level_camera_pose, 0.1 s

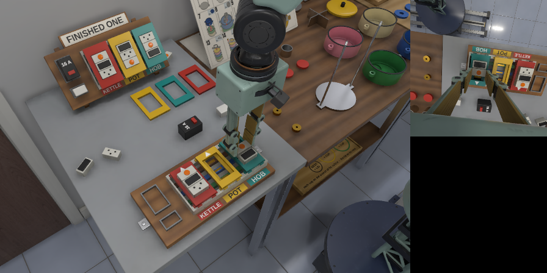R 96 662 496, 0 100 0, -80 0 -60, 42. Base. Camera 747, 1 79 61, 100 -1 0
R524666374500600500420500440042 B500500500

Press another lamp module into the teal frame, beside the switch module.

R524666374500600500421500439033
